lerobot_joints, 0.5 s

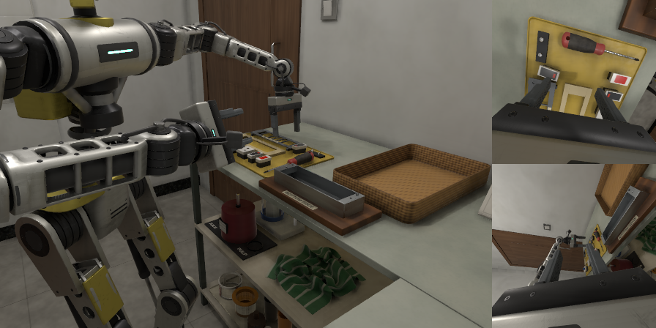R joints 60 57 -84 127 -16 6 -33, 367 3 1060, 23 97 -8, 37 -16 -91, 46. L joints 73 98 -92 95 -85 65 -39, 321 537 898, 10 -7 -99, -58 -82 0, 84. Torso joints 444. Base. Camera 611 -598 1246, -34 86 -37, 93 36 -2
{"right_j1.pos": 60.2, "right_j2.pos": 57.4, "right_j3.pos": -83.8, "right_j4.pos": 127.4, "right_j5.pos": -15.6, "right_j6.pos": 6.2, "right_j7.pos": -32.7, "right_grip.pos": 42, "left_j1.pos": 72.6, "left_j2.pos": 97.6, "left_j3.pos": -92.3, "left_j4.pos": 95.4, "left_j5.pos": -85.1, "left_j6.pos": 65.0, "left_j7.pos": -39.3, "left_grip.pos": 76, "t1.pos": 444.1, "forward.pos": 0.0, "left.pos": 0.0, "turn_left.pos": 0.0}

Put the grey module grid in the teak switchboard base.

{"right_j1.pos": 20.6, "right_j2.pos": 59.8, "right_j3.pos": -53.7, "right_j4.pos": 132.6, "right_j5.pos": -9.5, "right_j6.pos": 1.6, "right_j7.pos": -32.2, "right_grip.pos": 42, "left_j1.pos": 69.4, "left_j2.pos": 99.3, "left_j3.pos": -93.3, "left_j4.pos": 79.8, "left_j5.pos": -79.8, "left_j6.pos": 66.1, "left_j7.pos": -57.5, "left_grip.pos": 76, "t1.pos": 444.1, "forward.pos": 0.3, "left.pos": 0.0, "turn_left.pos": 0.0}
